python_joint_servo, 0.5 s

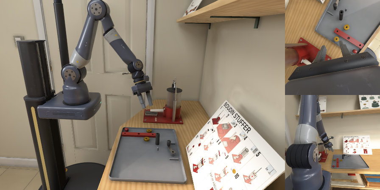R joints 0 31 110 -45 25 -99, 484 -64 155, 33 -29 -90, -67 -75 0, 46. Torso joints 555. Base. Camera 507 -1006 546, -5 94 -33, 100 6 2
arm.servo_j([-0.004, 0.545, 1.923, -0.778, 0.435, -1.735])
arm.gripper.move(0.046)
torso.move(0.555)
base.move(0.000, 0.000, 0.000)

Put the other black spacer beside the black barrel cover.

arm.servo_j([0.248, 0.728, 1.760, -0.851, 0.366, -1.762])
